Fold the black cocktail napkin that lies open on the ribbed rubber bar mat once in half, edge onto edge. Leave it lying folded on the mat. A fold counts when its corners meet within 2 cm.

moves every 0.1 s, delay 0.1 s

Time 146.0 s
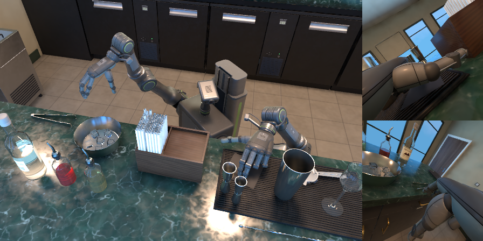C544 R403701496486597479419476447114t518487647i525624648m505625649r485625645l467623622e446729560 L556717403471581450541558570040t635466576i526408650m505407650r488452580l475454572e633756456

L511500517
L510500516
L509500514
L508500512
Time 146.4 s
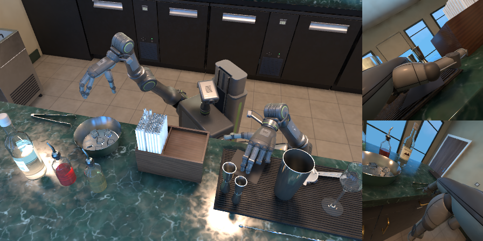C544 R403701496486597479419476447114t518487647i525624648m505625649r485625645l467623622e446729560 L559717408471581450541558570041t635466576i526408650m505407650r488452580l475454572e635758457

hold
hold
hold
hold
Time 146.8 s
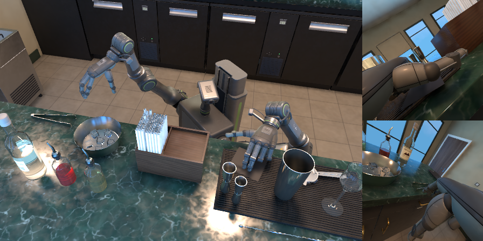C544 R403701496486597479419476447114t518487647i525624648m505625649r485625645l467623622e446729560 L561717410471581450541558570041t635466576i526408650m505407650r488452580l475454572e636758458

L504500504501499500500
L506500506
L510500508501498500500
L513500510501497499500
L515500513501497499500
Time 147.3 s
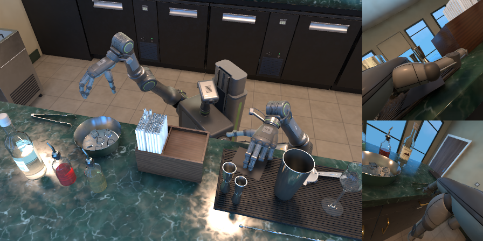C544 R403701496486597479419476447114t518487647i525624648m505625649r485625645l467623622e446729560 L562717411471582450540558571041t635466576i526408650m505406650r488452580l475454572e637758459

L515500515501497499500
L514500516501497500500
L513500517500497500500
L512500518500497500500
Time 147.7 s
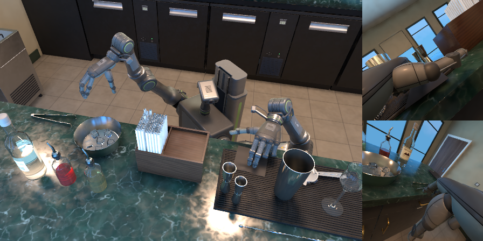C544 R403701496486597479419476447114t518487647i525624648m505625649r485625645l467623622e446729560 L566717414473582449538557572041t635466576i526408650m505406650r488452580l475454572e639759461

L512500519500497499500
L510500519501497499500
L509500519501497499500
L508500519501497500500
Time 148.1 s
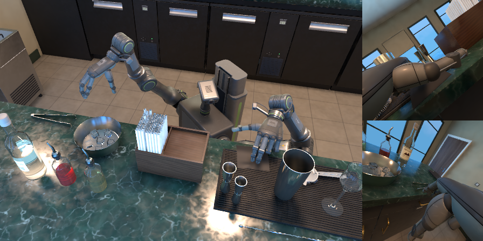C544 R403701496486597479419476447114t518487647i525624648m505625649r485625645l467623622e446729560 L570717419474582448536558573041t635466576i526408650m505407650r488452580l475454572e641759466

L507500518
L506500517501498500500
L504500514
L503500510
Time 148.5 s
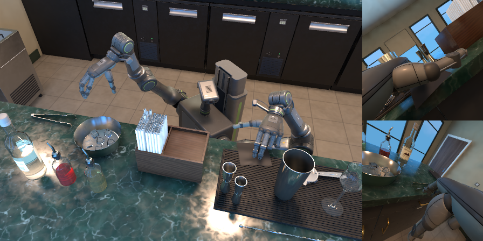C544 R403701496486597479419476447114t518487647i525624648m505625649r485625645l467623622e446729560 L572717424476582448534558574041t635466576i526408650m504407650r488452580l475454572e643758471

hold
hold
hold
hold
R501495502e501496500 L500496503e500496499
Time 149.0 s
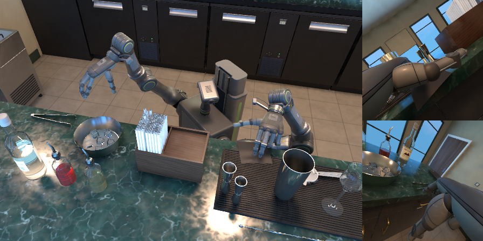C544 R403701496486597479419476447114t518487647i525624648m505625649r485625645l467623622e446729560 L573717426476582448533557575041t635466576i526408650m504407650r488452580l475454572e643758473

R501490502e501491500 L500491503e500491499
R501486502e501487500 L500487502e500488499
Re500490499 Le500490498
hold
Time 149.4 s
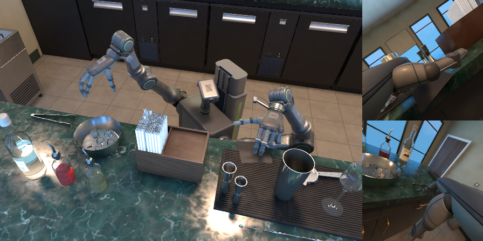C544 R403698496486597479419476447114t518487647i525624648m505625649r485625645l467623622e447726561 L573715427476582448533557575037t635466576i525411650m505411649r488452580l475454572e643756473

L500497501
R500499501
L501498502
hold
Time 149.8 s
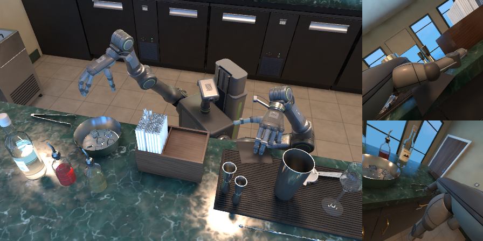C544 R403698495486597479419476447114t518487647i525624648m505625649r485625645l467623622e446725560 L573714426476582448533557575037t635466576i525411650m505411649r488452580l475454572e643754473

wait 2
R501498502e499499499 L500500502
R501494502e499496499 Le501500491
R501489502e499490499 Le501500485
R500484502e500485499 Le501499478
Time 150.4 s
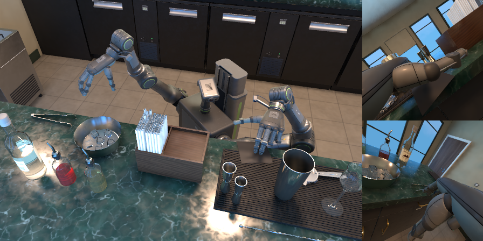C544 R403697496486597479419476447114t518487647i525624648m505625649r485625645l467623622e446725561 L573714426476582448533557575037t635466576i525411650m505411649r488452580l475454572e643754472

R500480502e500481499 Le500498472
R500476502e500477499 Le498497467
R500474502e500475499 Le495497462
R500474502e500475499 L500499501e491496458
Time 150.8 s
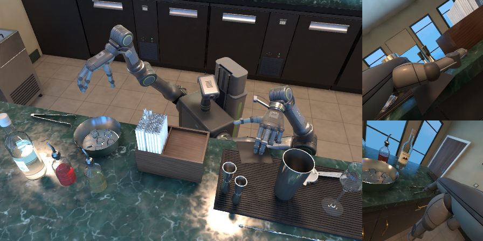C544 R403691496486597479419476447114t518487647i525624648m505625649r485625645l467623622e446719561 L573714426476582448533557575037t635466576i525411650m505411649r488452580l475454572e644754465

R500475502e500475499 Le488496457
R500477501e500477499 Le485495458
R501480501e500480499 L500498502e484495463
R501484502e500485499 Le485495470
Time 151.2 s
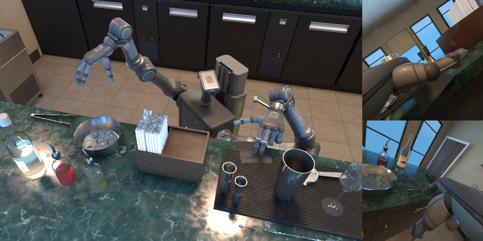C544 R403684496486597479419476447114t518487647i525624648m505625649r485625645l467623622e446711561 L573714426476582448533557575037t635466576i525411650m505411649r488452580l475454572e641753453

R501489502e501490499
hold
hold
hold
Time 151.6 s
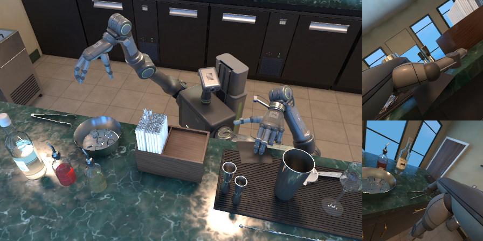C544 R403680495486597479419476447114t518487647i525624648m505625649r485625645l467623622e446707560 L573714426476582448533557575037t635466576i525411650m505411649r488452580l475454572e637752445

hold
hold
L498497510500497500500
L495496518500494500500
